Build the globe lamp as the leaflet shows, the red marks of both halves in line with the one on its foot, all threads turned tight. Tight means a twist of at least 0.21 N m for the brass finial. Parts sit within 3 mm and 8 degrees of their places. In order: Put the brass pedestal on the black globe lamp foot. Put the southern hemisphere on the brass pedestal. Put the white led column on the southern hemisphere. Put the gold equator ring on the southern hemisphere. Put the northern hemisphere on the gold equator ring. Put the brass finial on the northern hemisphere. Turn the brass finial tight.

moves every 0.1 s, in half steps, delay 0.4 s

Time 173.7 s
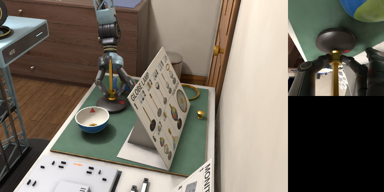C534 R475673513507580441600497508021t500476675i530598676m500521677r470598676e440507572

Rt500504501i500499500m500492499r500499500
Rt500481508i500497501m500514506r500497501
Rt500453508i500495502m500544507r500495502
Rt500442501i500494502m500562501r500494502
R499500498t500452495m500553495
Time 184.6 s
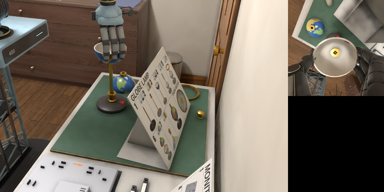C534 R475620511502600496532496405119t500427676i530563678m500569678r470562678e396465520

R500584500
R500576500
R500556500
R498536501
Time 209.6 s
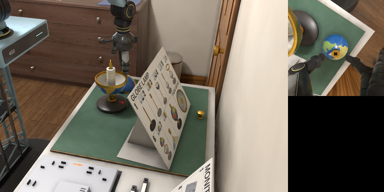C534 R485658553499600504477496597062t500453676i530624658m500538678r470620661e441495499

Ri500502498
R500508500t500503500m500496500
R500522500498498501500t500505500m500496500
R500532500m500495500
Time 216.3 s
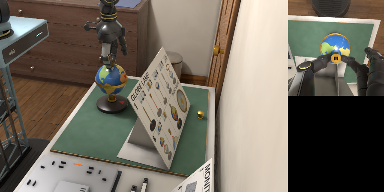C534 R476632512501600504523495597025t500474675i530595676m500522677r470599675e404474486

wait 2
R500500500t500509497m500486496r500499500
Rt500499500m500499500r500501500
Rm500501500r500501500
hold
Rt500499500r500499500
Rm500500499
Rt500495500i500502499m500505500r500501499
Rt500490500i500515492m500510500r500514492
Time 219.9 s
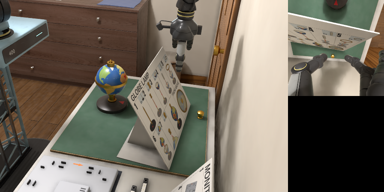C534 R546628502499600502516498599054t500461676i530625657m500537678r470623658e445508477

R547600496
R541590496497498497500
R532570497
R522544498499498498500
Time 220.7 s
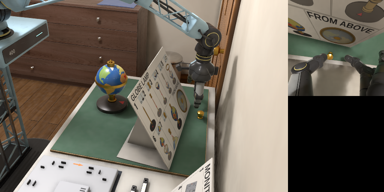C534 R567668500499600500512500599054t500461676i530625657m500537678r470623658e467544480

hold
hold
hold
R508504485
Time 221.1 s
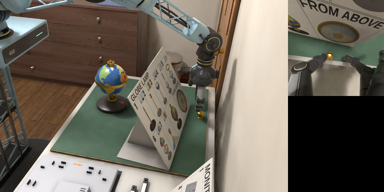C534 R569671500500600501512499599054t500461676i530625657m500537678r470623658e468546481

R514508471t500501500m500499500
R515520466t500505500m500496500
R513530473499500498500
R508536485t500505500m500495500
R503532495t500501500m500498500
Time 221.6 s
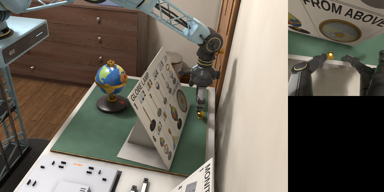C534 R570671497500600500512500599054t500461676i530625657m500537678r470623658e469547480

R498522501t500505499i500497503m500493499r500499500
R500510500t500502500i500501500m500498500r500502498
R500504500t500506500m500496500
Rt500508501i500501499m500494501
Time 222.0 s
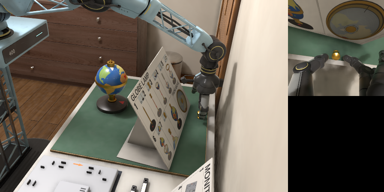C534 R572677493500600501512499599044t500465676i530625657m500533678r470623658e470553479

Rt500510500m500491500
Rt500501500m500499500
Rt500505499i500497502m500493498r500501499
Rt500508497i500493506m500488495r500497503
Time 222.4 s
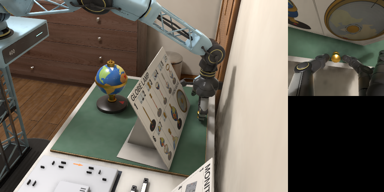C534 R572680493500600500512500599036t500469676i530625657m500529678r470622660e471555479

R500496500t500510497i500492506m500485495r500493506
R500482500i500492506r500491507
R498462501500498500500t500510497i500492506m500486496r500491507
R490436501500492500500i500492505r500493505e484456488
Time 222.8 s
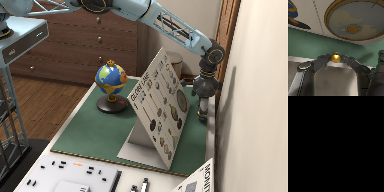C534 R572680493501600500512500599026t500474676i530623658m500523677r470622660e471555479

R479418500500486500500i500492505r500495503e473438481
R473402500500484500500i500492505m500485495e468426483
R469392501501482502500i500492505r500496502e462422486
R470388503501480502500i500492504r500494503e459422487
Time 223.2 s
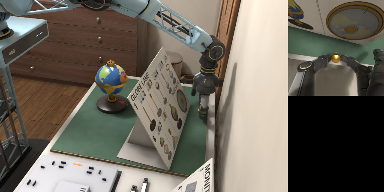C534 R572675493501600500510500599024t500475675i530613666m500522677r470612667e470552479

R467388502501480502500i500492504r500493504e457424488
R463390503501480502500i500493504r500493504e455426489
R459390504501480502500e451428490
R456394505501480502500e448430493
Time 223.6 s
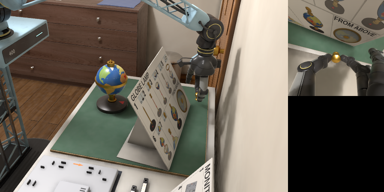C534 R566653493501600500498500600023t500475675i530603672m500522677r470606671e463537476

R448398507501480502500e444428494
R437406513501480502500e438426494
R423416515501482502500e431426493
R410434519501482502500e425428493
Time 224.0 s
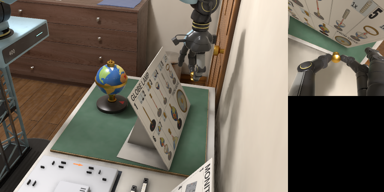C534 R558630494501600500483500598023t500475675i530596676m500522677r470599675e453520473

R400454522501480502500
R392476524501480504500
R389492527501480504500
R390506529501480502500
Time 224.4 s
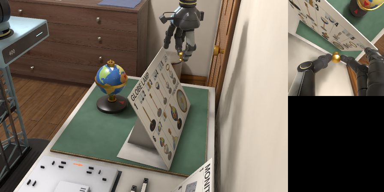C534 R543611496502600500469501595023t500475675i530595676m500522677r470599675e439504471

R389516527501480502500
R389522527501480504500e436462502
R392526528501480504500e440468503
R393530528501480502500
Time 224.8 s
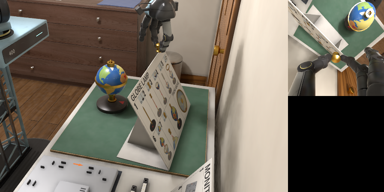C534 R521607501501600500455501589023t500475675i530595676m500522677r470599675e421489472

R395532527502480501500
R403530525502482501500
R416528519501486502500
R443524513501490502500
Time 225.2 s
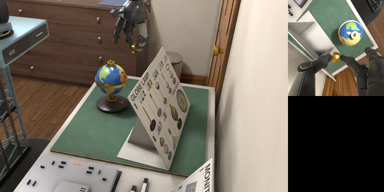C534 R497612507501600499442501582023t500475675i530595676m500522677r470599675e407480474

R469518509501494502500
R489510503
hold
R500498500501500502500
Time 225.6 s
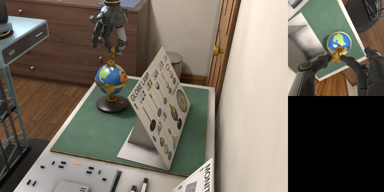C534 R478619511501600499433501574023t500476675i530595676m500522677r470599675e397474478

hold
hold
hold
hold
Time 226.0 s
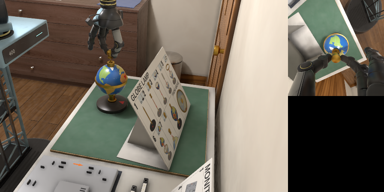C534 R475621512501600500431501573023t500475675i530595676m500522677r470599675e396473478

R500504500
R502508499
R502508501
R501508502
R498510501
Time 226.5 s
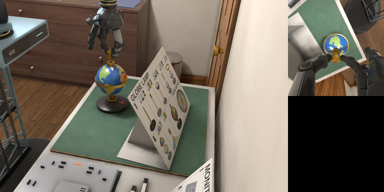C534 R475621512500600500431500573023t500475675i530595676m500522677r470599675e396474478

R500510500
R502510499
R500510500
hold
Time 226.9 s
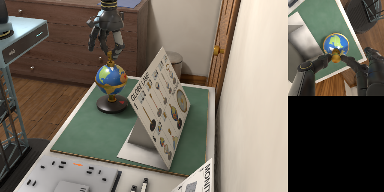C534 R475623512500600500431500573023t500475675i530595676m500522677r470599675e398475477

hold
hold
hold
hold
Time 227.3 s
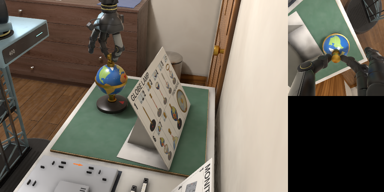C534 R475625512500600500431500573023t500475675i530595676m500522677r470599675e400476476

R500500500499512498500
R500500500499534498500
R500500500500550500500
R500500500500556500500
R500500500500556500500
R500500500500556500500
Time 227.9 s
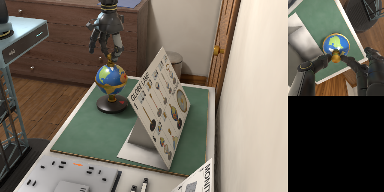C534 R475625512500600500436500577023t500475676i530595676m500522677r470599675e399475477

R500500500500556500500
R500498500499556498500
R500498500499556498500
R500500500500556500500
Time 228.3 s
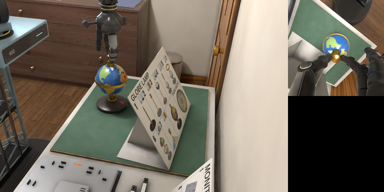C534 R475625512500600500473500596023t500475676i530595676m500522677r470599675e399473483

R500498500500554500500
R500498500500554500500
R500500500500556500500
R500500500500556500500
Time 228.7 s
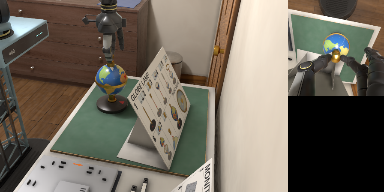C534 R475625512501600500515500599023t500475676i530595676m500522677r470599675e399471489

R501498502500554500500
R501498502500554500500
R501500502500556500500
R501500502499556498500
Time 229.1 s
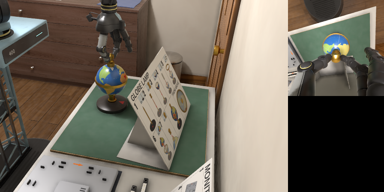C534 R475625512500600500554500584023t500475676i530595676m500522677r470599675e400470494

R501498502499556498500
R500498500500554500500
R500500500500554500500
R501498502500556500500
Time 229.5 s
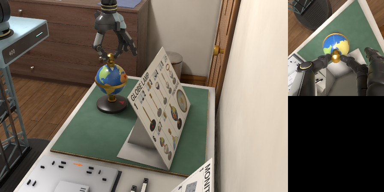C534 R475625512500600500583500555023t500475676i530595676m500522677r470599675e400469498

R501498502500556500500
R501500502500554500500
R501500502499554498500
R501500502499556498500
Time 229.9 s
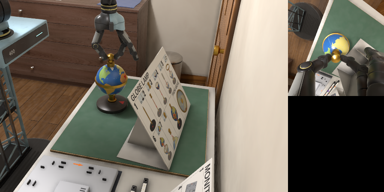C534 R475625512500600500599500517023t500475676i530595676m500522677r470599675e400468502

R501500502500556500500
R501500502502556499500
R501500502502554499500
R501500502500554500500
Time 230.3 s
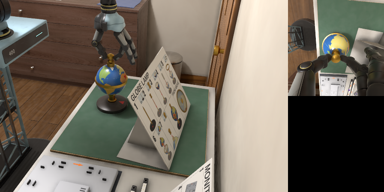C534 R475625512500600500597500475023t500475676i530595676m500522677r470599675e400468505

R501500502500542500500
R501500502499522498500
hold
hold
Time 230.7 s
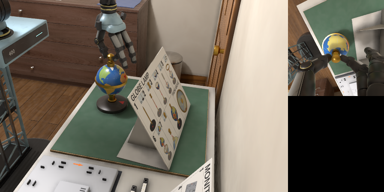C534 R475625512500600500578500438023t500475676i530595676m500522677r470599675e400468508

R502500499
hold
hold
hold
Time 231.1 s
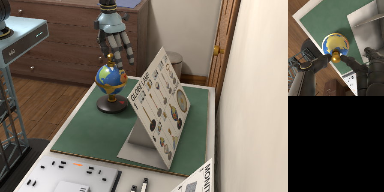C534 R475625512501600500568499427023t500475676i530595676m500522677r470599675e400468510

R500500500500536500500
R500500500500574500500
R502500501500588500500
R502500501500590500500
R502500499500590500500
R502500499498590499500
R502500499498590499500
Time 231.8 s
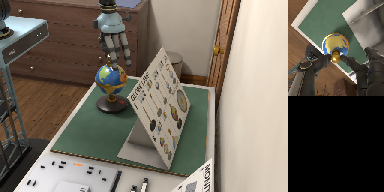C534 R475625512500600500546500411023t500475676i530595676m500522677r470599675e400467512

R502500499500590500500
R502500499500590500500
R502500499499590498500
R502500499499590498500
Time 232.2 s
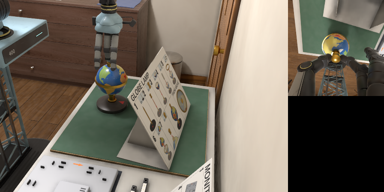C534 R475625512500600499481499402023t500475676i530595676m500522677r470599675e401467516

R502500499500586500500t500507497m500489496r500499500
R502500499500560500500t500502499m500496499
R502500499498528501500t500499500m500500501r500501500
R499500498500510500500m500499500r500501500
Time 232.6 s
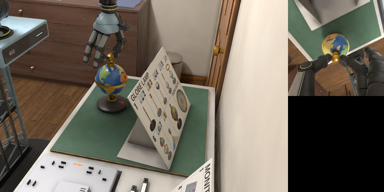C534 R475625512499600499424499435023t500475676i530595676m500522678r470599675e401468521

R500500500500502500500t500499500m500500499
Rt500498500m500500499
Rt500496500m500502499
Rt500494500i500510495m500506500r500508495
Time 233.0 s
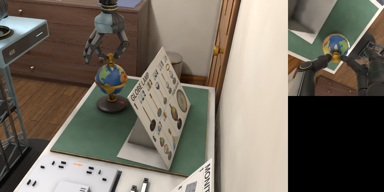C534 R475625512499600499403499475026t500475675i530595676m500524678r470598675e402468524

Ri500517491m500507500r500514491
Ri500521487m500504500r500515490
R500500500500488500500t500498500i500518487m500501500r500516489
R499500498500456500500r500513490
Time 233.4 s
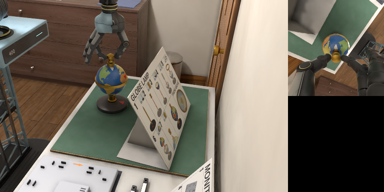C534 R475625512499600499403499476029t500473676i530595676m500525678r470599675e402468524

R499500498500424500500i500508493r500509493
R499500498500410500500i500505496e498498473
R500500500500410500500r500504496
R500500500501410502500r500502498
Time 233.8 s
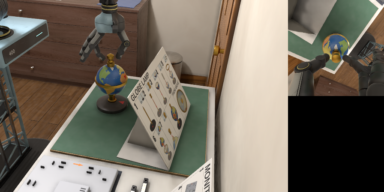C534 R475625512499600499404499473040t500468676i530616664m500531678r470615665e402468524

R501500502501410502500r500502498
R500500500500410500500r500504496
R499498498502410499500r500504496
R500498500502412501500
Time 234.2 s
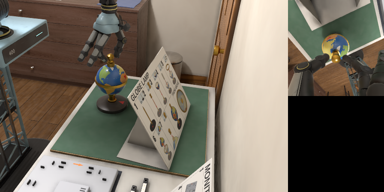C534 R475625512500600499437499422040t500467676i530625657m500530678r470623658e401467519

R500500500501412502500
R500500500500410500500
R499500498500410500500
R499500498500410500500
